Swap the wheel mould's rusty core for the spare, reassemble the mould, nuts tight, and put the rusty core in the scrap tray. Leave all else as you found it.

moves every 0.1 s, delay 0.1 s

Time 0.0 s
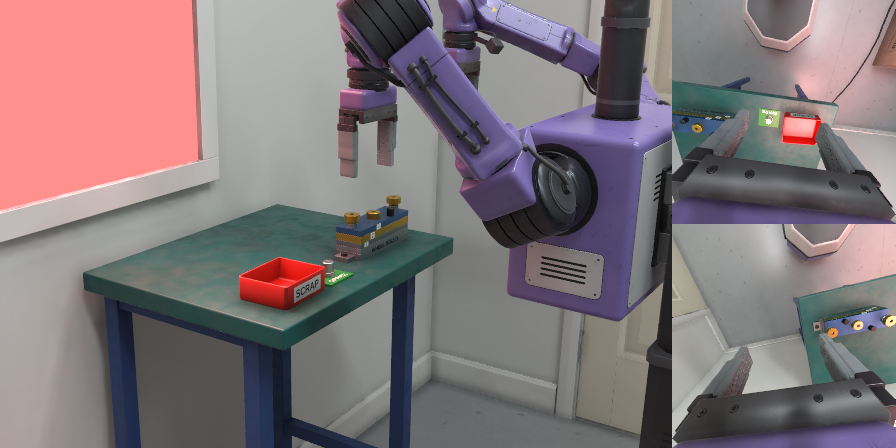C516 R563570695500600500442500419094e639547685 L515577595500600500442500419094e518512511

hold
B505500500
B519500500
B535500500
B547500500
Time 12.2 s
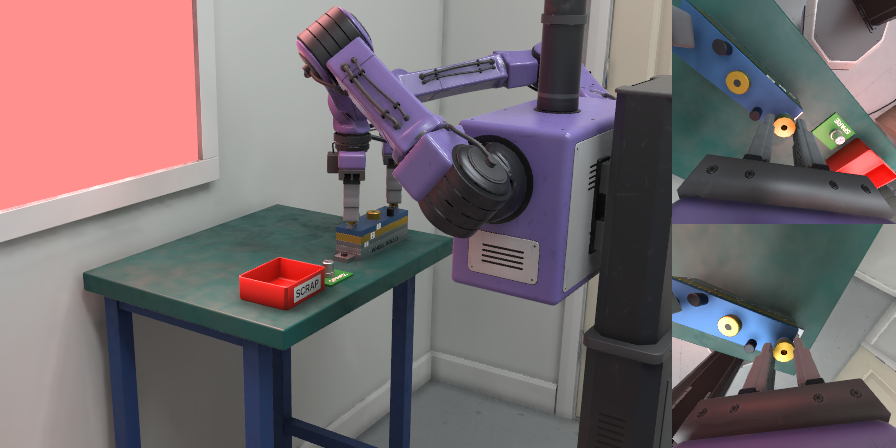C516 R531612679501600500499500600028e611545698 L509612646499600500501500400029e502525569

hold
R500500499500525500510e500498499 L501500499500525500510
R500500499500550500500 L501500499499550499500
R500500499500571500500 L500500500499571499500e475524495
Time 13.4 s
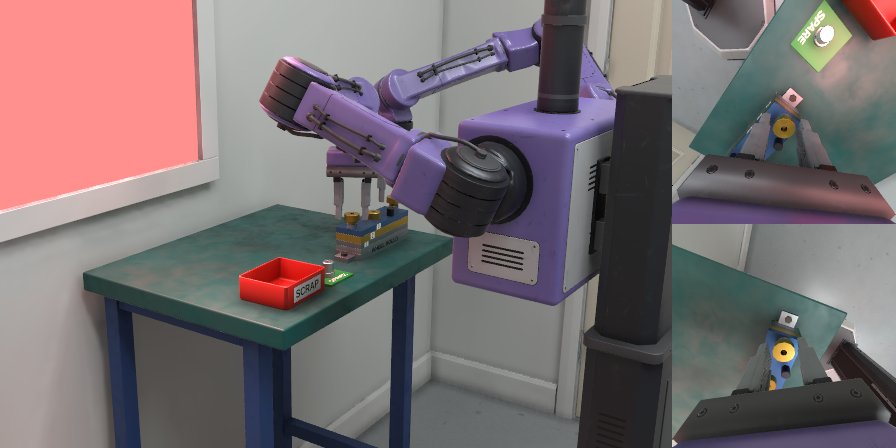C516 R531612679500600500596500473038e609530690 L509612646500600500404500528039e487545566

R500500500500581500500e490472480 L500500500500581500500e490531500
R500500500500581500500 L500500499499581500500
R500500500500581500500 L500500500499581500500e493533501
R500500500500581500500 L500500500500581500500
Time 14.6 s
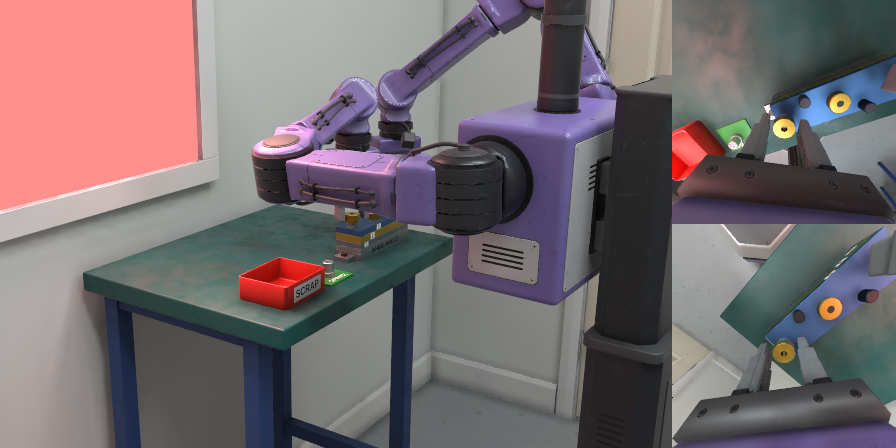C516 R530612679500600500404500471038e596507662 L509612646500600500596500529039e484572568

hold
hold
hold
R500500500500475499462e508507514 L501500500500475500461
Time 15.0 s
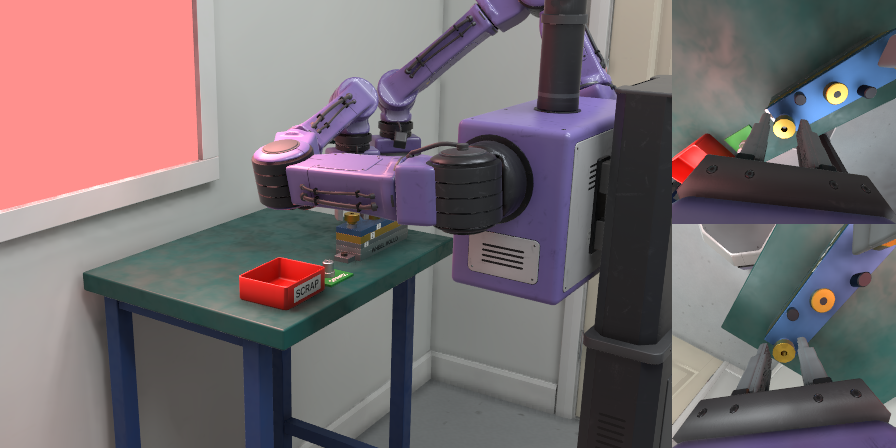C516 R531612679500600500403500476038e596507662 L509612646500600500597500523039e484572568

R501500500500450499500 L501500500500450500500
R500500500500429500500 L501499500500428500500e498474497
R500500500500421500500 L500499500500421500500
R500500500499419500500e520525539 L500499500500419500500e500471497
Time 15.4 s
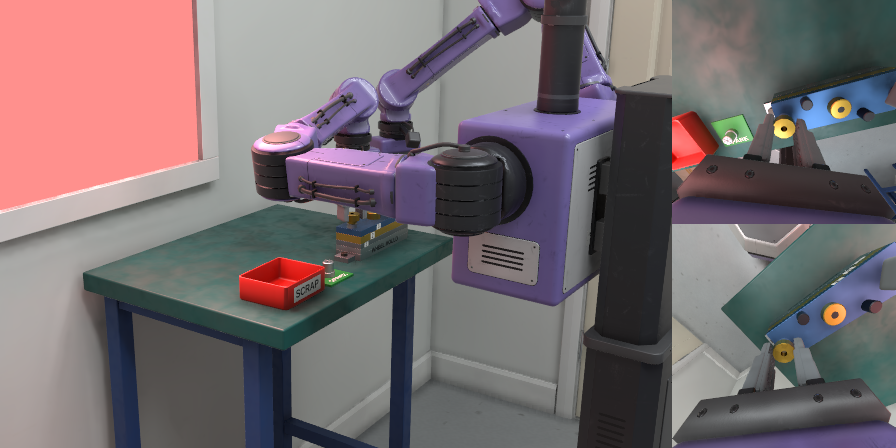C516 R531612679500600500420501440029e599510667 L509612646500600500580500560029e483568567

R500500500499419500500 L500499500500419500500
R500500500499419500500e517529536 L500499500500419501500e503471498
R500500500499419500500 L500499500500419501500
R500499500499419500500e514532530 L500499500500419501500e506471499
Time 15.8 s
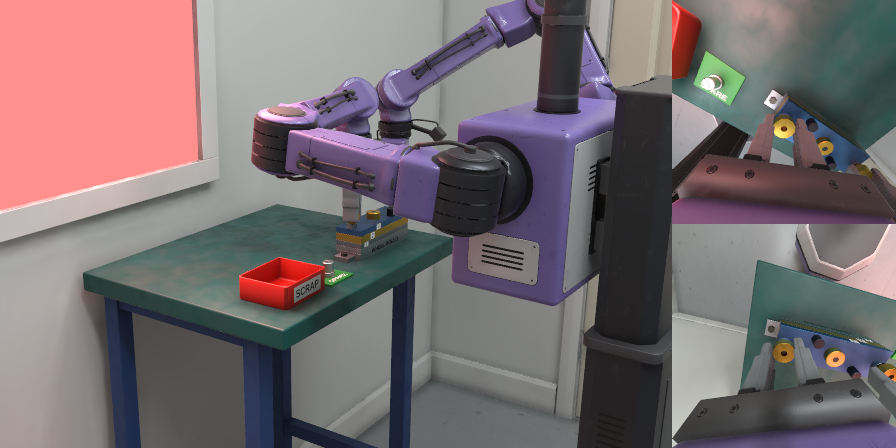C516 R531612679501600501508501400029e606520682 L509612646500600500492500600029e484556566

R500499500499419500500 L500499500500419500500
R500499499499419500500 L500499500500419500500e509471500
R500499499499419500500 L500499500500419500500
R500499499499419500500e507529519 L500499500500419500500e513471501
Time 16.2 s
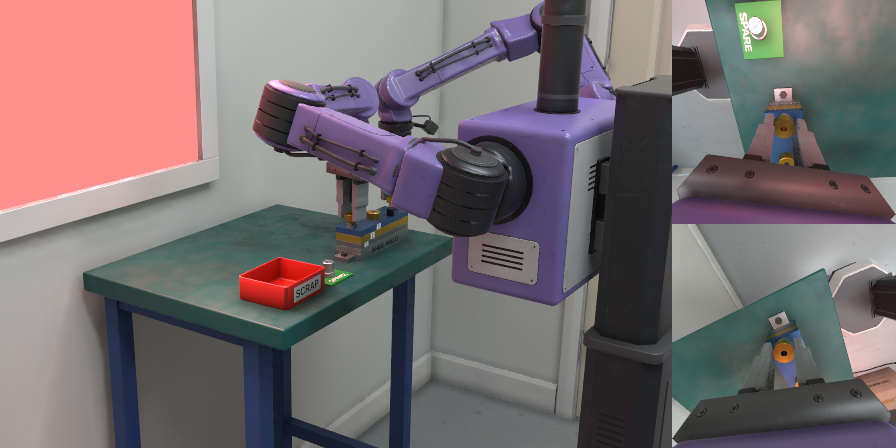C516 R531612679500600501583500444029e609529689 L509612646500600500417500556029e487546566

R500499499499419499500 L500499500500419500500
R500499499499419499500 L500499499500419500500e516472502
R500499499499419499500 L500499499500419500500
R500499499499419499500 L500499499500419500500e520473504
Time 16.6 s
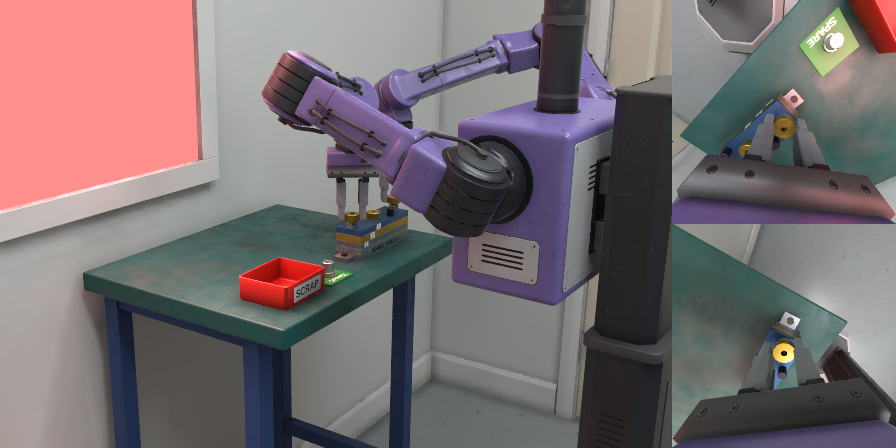C516 R531612679500600501598500519029e611535693 L509612646500600500402500482029e490539566

R501499499499419499500 L500499500500419500500
R501499499500419500500e502523509 L500499500500419500500e525474505
R501499499500423500500 L500499500500423500500
R501499500500444500500 L500499500500444500500
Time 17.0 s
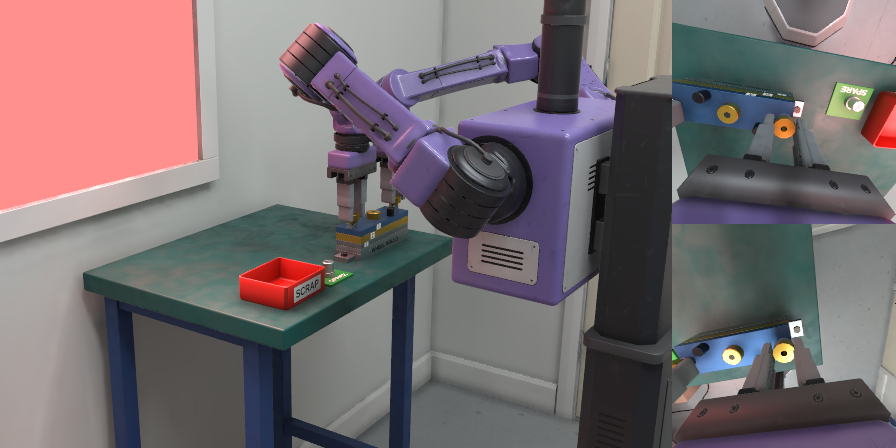C516 R530612679500600500537500593029e611544697 L509612646500600500463500407029e499528568

R501500500500468500500 L500499500500468501500
hold
hold
hold
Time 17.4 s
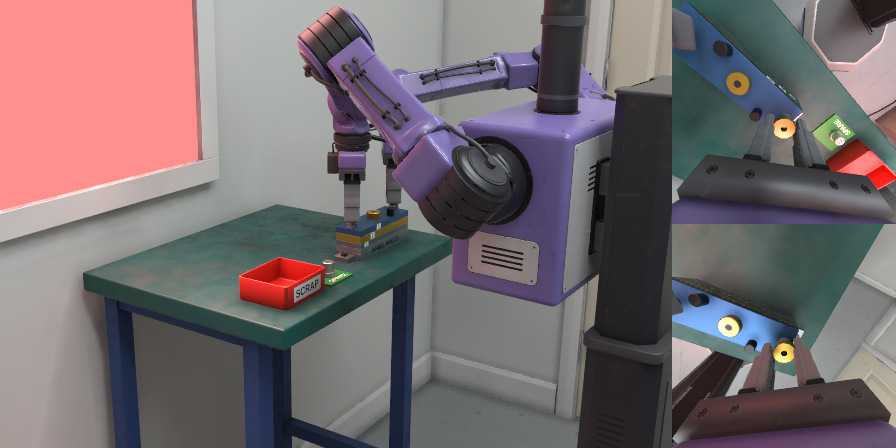C516 R530612679500600500499500600029e612546698 L509612646500600500501500400029e503525569

hold
hold
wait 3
R501500500500526500510 L501499500500525500510e489509498
R501500500500551500509 L501499500500550500509
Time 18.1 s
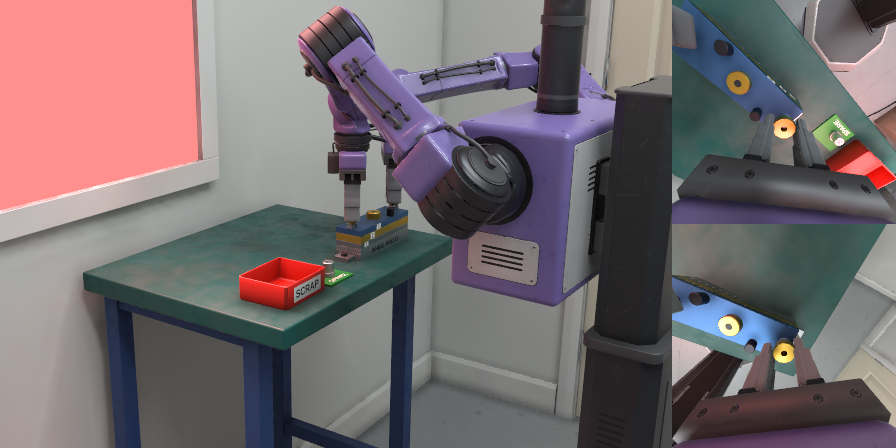C516 R531612679500600500502500600039e612546698 L509612646500600500498500400029e502525569

R501500499500572500500e498483494 L501499500500572500500e473525496
R500499499500579500500 L501499500500579500500
R501499499500580500500 L500499500499581500500e475530497
R500500500500581500500 L500500500499581500500
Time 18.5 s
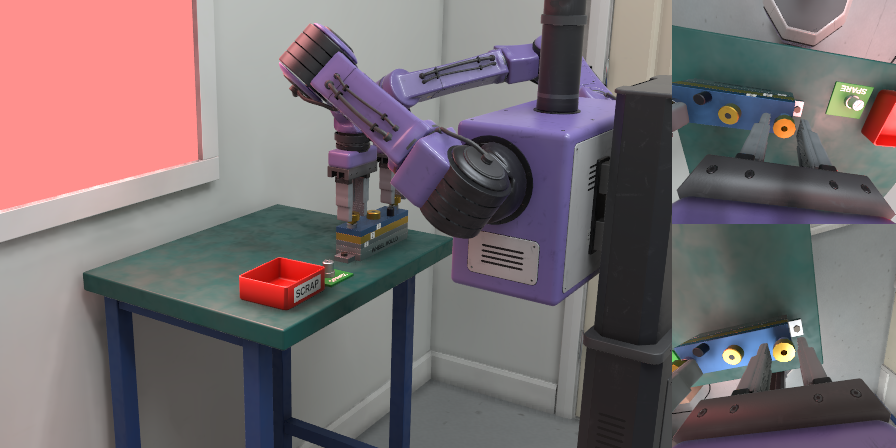C516 R531612679500600500566500575038e611542696 L509612646500600500433500425039e496531567

R500500500500581500500e496478489 L500500500500581500500e480532498
R499500500500581500500 L500500500500581500500
R500500500500581500500 L500500500500581500500e484531498
R500500500500581500500 L500500500500581500500
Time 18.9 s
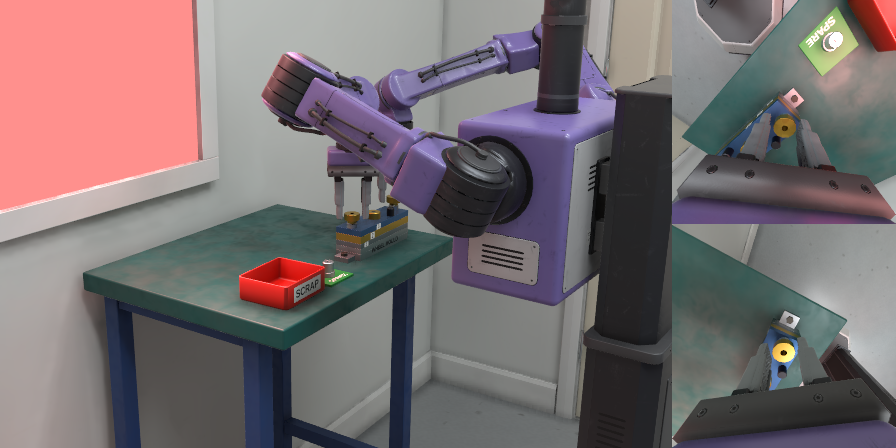C516 R531612679500600500599500484038e610533692 L509612646500600500401500517038e488543566

R501500500500581500500e492473482 L500500500500581500500e487532500
R500500500500581499500 L500501500500580500500
R500499500500581499500e489473478 L500501499500580500500e491533500
R500499500500581500500 L500501499500581500500
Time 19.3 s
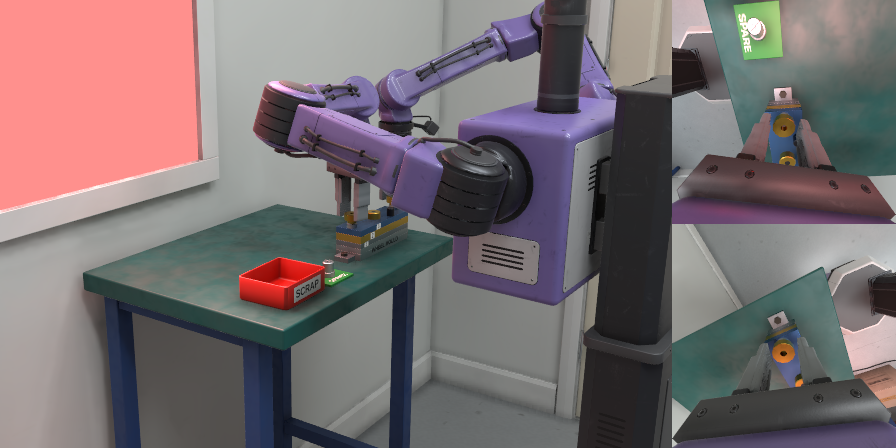C516 R531612679500600500549500413038e607523685 L509612646500600500451500587038e485552566

R500499500501581500500 L500500500500581500500e495532502
R500500500501581500500 L500500500500581500500
R500500500500581500500e483474467 L500500500500581500500e498532503
R500500500500581500500 L500500500500581500500
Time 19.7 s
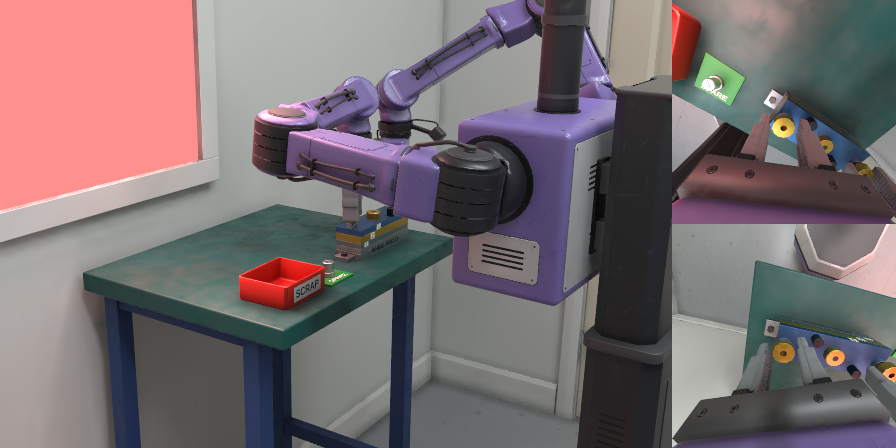C516 R531612679500600500462500407038e602514675 L509612646500600500538500593038e483562567

R500500500500580500500 L500500500500581500500e501531503
R500500500500576500500 L500500500500576500500
R500499501500556500500 L500500500500556500500
hold
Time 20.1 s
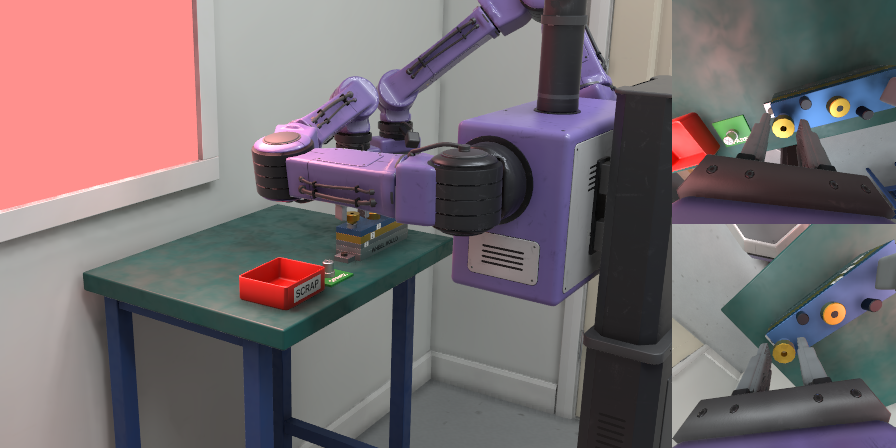C516 R531612679501600500406500466038e597508663 L509612646500600500594500534038e484571568

R500499500500512500500 L500500500500512500500
hold
hold
hold
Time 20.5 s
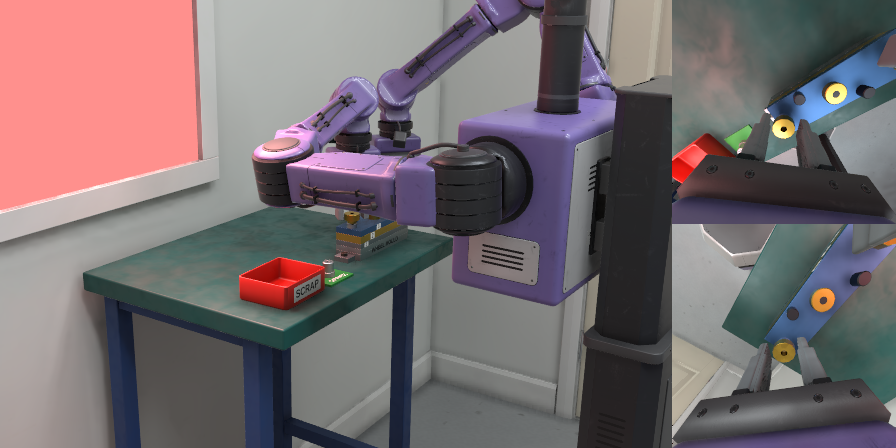C516 R531612679500600500403500477038e596507662 L509612646500600500597500523038e484571568

R500500500500474500462e509506516 L500500500500475500462e499495499
R500500500500450500500 L501500500500450500500
R500500500500428500500 L501500500500428500500e498477497
R500500500500421501500 L500500500500421500500
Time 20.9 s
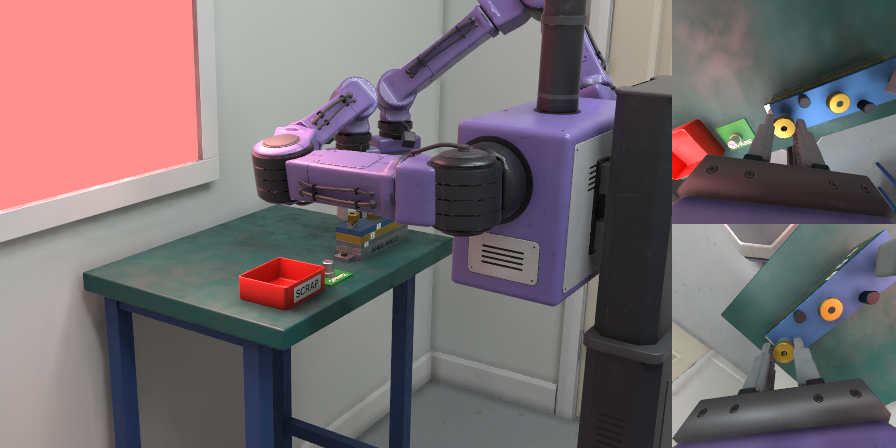C516 R531612679501600500420501440028e599510668 L509612646500600500580500560028e483568567

R500500500499419500500e521526539 L500500500500419500500e500472497
R500500500499419500500 L500500500500419500500
R500500500499419500500 L500500500500419500500e503471498
R500500500499420500500 L500500500500419500500e504471498
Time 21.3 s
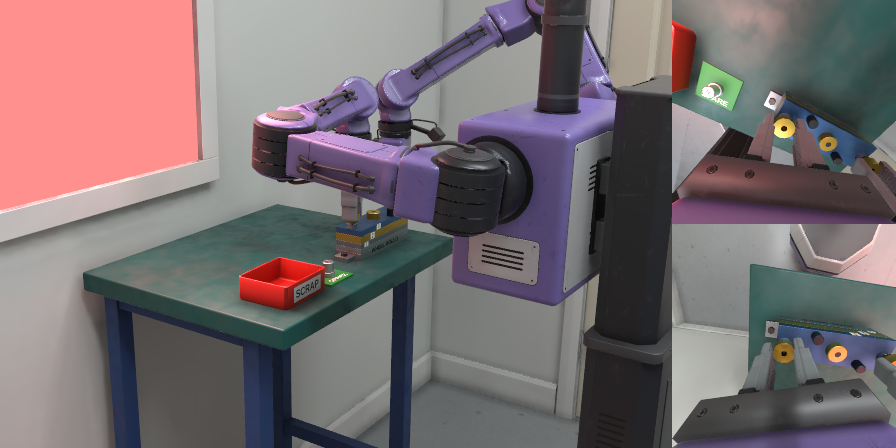C516 R531612679501600501497501400028e605518679 L509612646500600500504500600028e484558566

R500500500499420500500 L500500500500419500500
R500500500499419500500e512532527 L500500500500419500500e508471500
R500500499499419500500 L500500500500419500500
R500500499499419500500 L500500500500419500500e511471501
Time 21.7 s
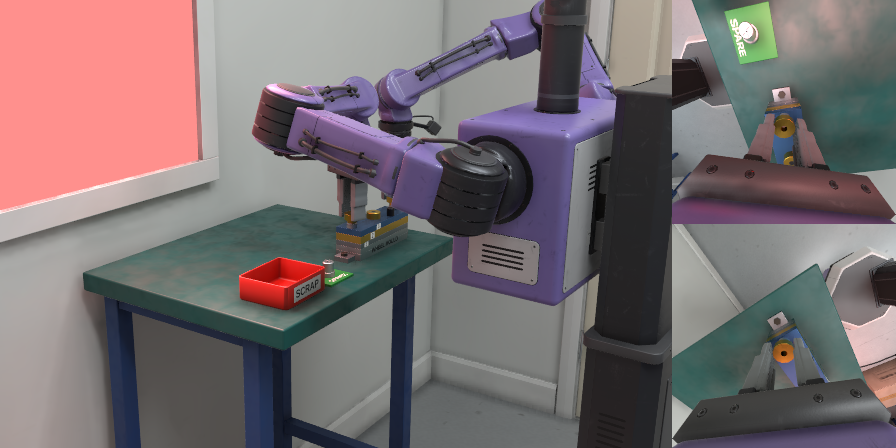C516 R531612679500600501576500435028e609527688 L509612646500600500424500565028e486549566

R500500499499419499500 L500500500499419500500
R500500499499419499500e505528516 L500500500499419500500e515472502
R500500499499419499500 L500500500499419500500
R500500499499419499500 L500500500500419500500e518473503
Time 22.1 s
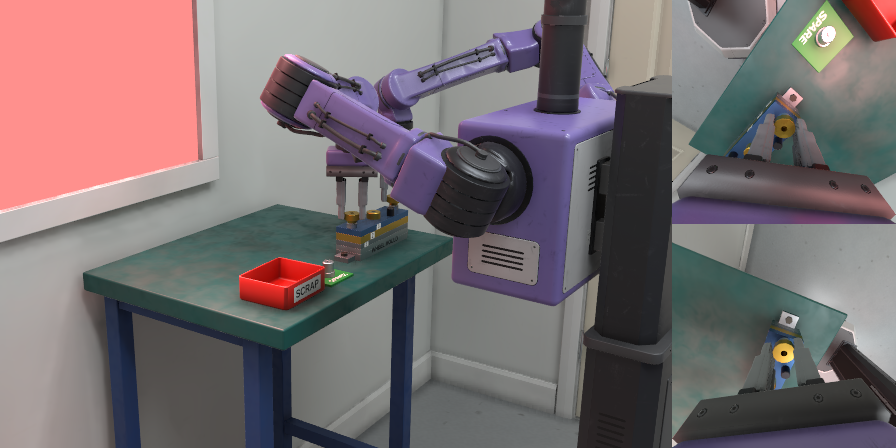C516 R531612679500600500598500519028e611536693 L509612646500600500402500482028e490539566

R500500499500419500500 L500500500500419500500
R501500499500419500500 L501500500500419500500e522473504
R501500499500419500500 L501500500500419500500
R501500499500423500500e502520508 L501500500500423500500e524476505
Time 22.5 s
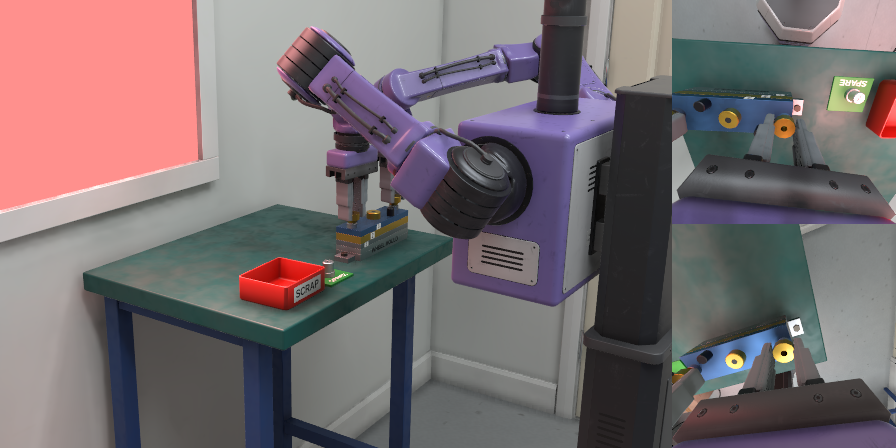C516 R530612679500600500547500588028e612543697 L509612646500600500453500412028e497530567

R501500500500444499500 L500500500500444500500
R501500500500468499500 L500500500500468500500
hold
hold
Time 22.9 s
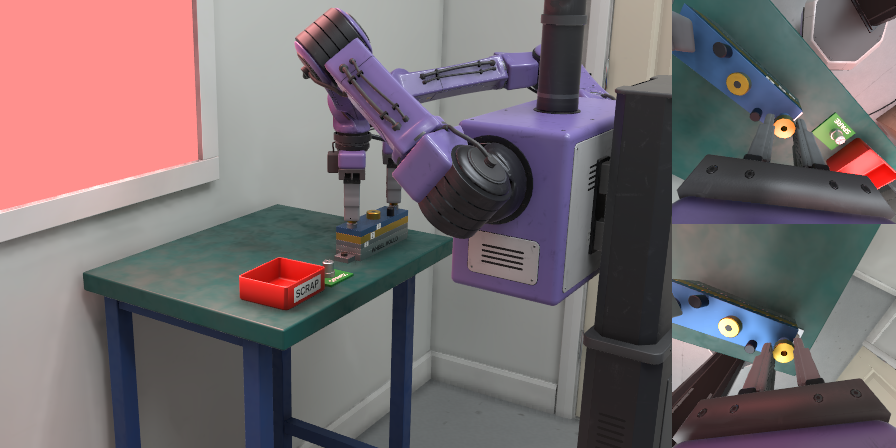C516 R530612679500600500499500600028e612547698 L509612646500600500501500400028e502525568

hold
hold
R501501500500525500510 L501500500500525500510
R501501500500550500500 L501500500500550500500e482517497
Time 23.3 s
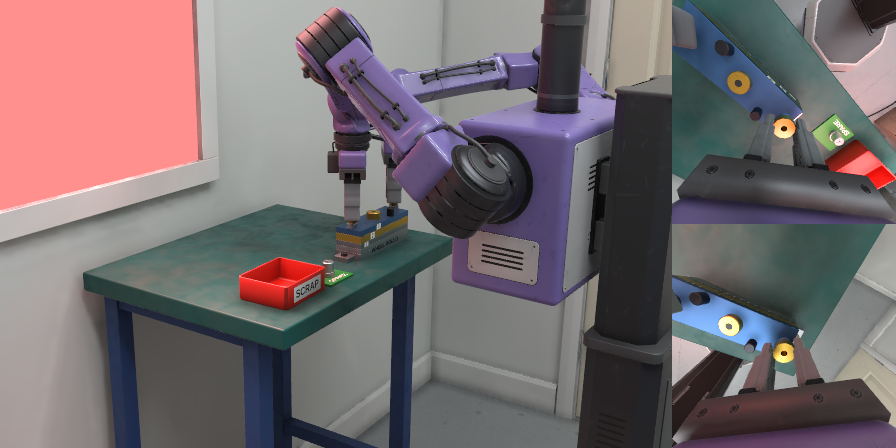C516 R531612679500600500502500600037e612546698 L509612646500600500498500400038e502526568

R500500499500572500500 L500500500500572500500
R500500499500579500500e497481493 L499500500500579500500e474529496
R499500499500581500500 L498500500500580500500
R500500500500581500500 L500500500500581500500e478530497
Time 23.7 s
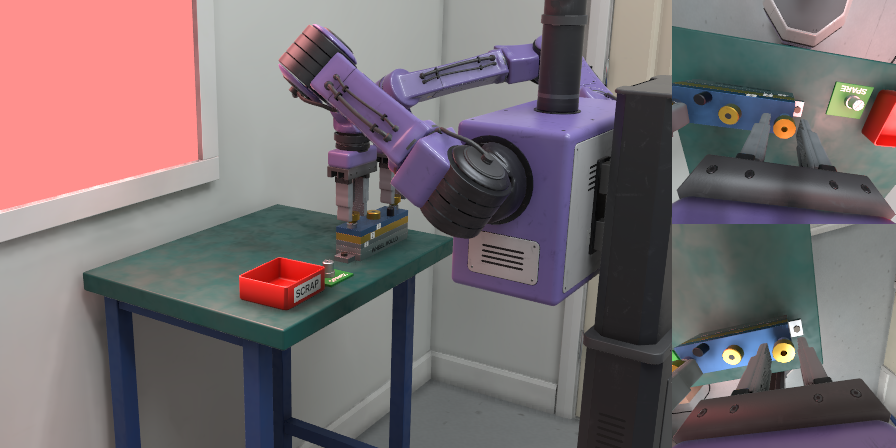C516 R531612679500600500574500567038e611540696 L509612646501600500425500433038e494534567

R501500500500581500500 L501500500500581501500
R500500500500581500500e495477488 L501500500500581500500e482531498
R500500500500581500500 L500501499500581500500
R500500500500581500500 L499501499500580500500e486532499
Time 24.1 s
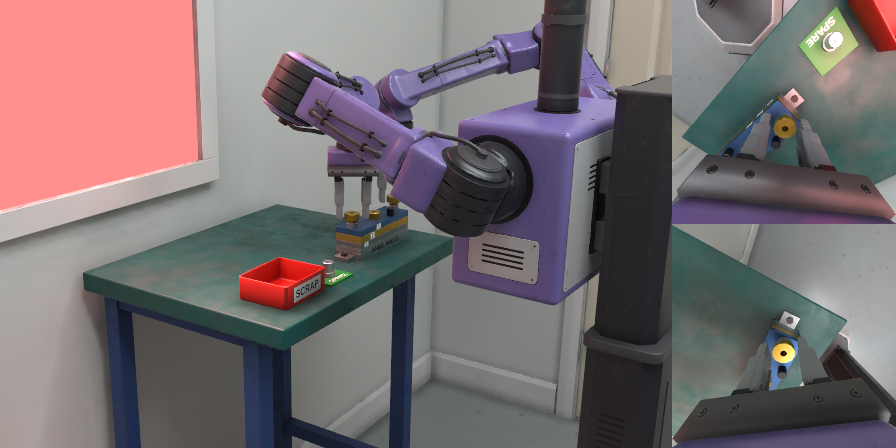C516 R531612679500600500599500484038e610533692 L509612646500600500401500517038e488543566

R500499500500581500500 L499501500500581500500
R500499500500581500500e491473480 L500500500500581500500e490532500
R500499500500581500500 L500500500500581500500
R500500500500581500500 L500500500500581500500e493532501
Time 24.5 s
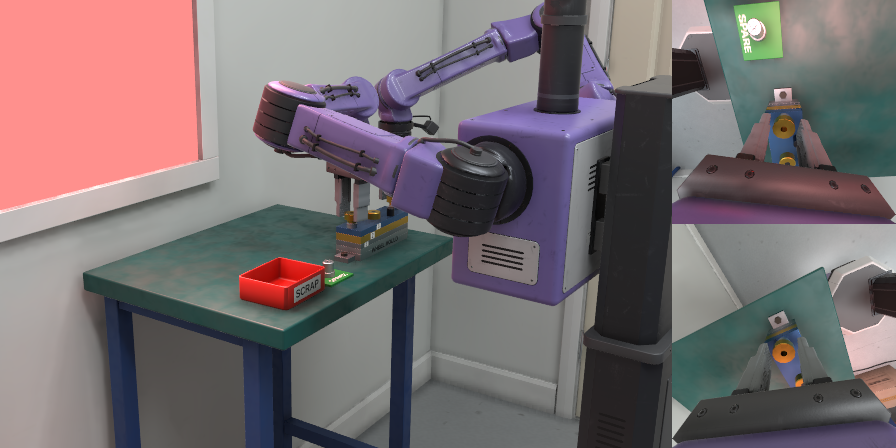C516 R531612679500600500549500413038e608524686 L509612646500600499452501587038e485553566

R500500500500581500500 L500500500501580500500
R500500500500581500500e485472470 L500500500500580500500e496532501
R500500500500581500500 L500500500500580500500
R500500500500581500500 L500501500500581500500e500532504
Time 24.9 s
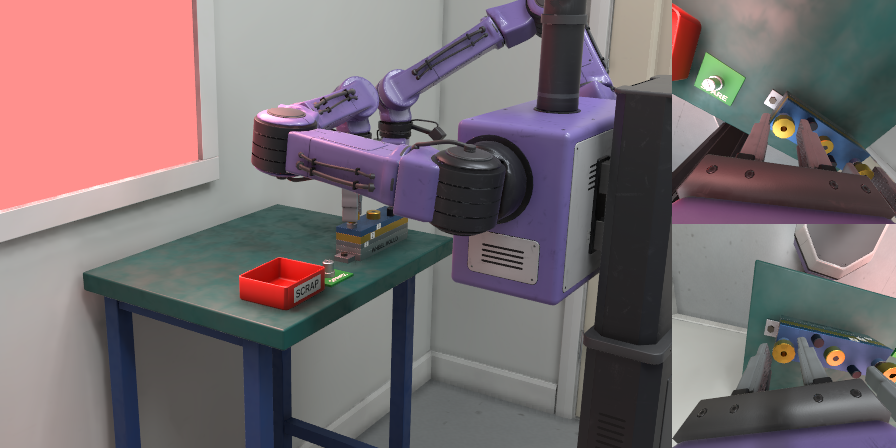C516 R531612679500600500462500407038e603515676 L509612646500600500537500593038e483562567

R500500500500581500500 L500501500500581500500
R500500500500576500500e481481464 L500500500500577500500e502530503
R500499500500556500500 L500500500500556500500
L500500500500532500500
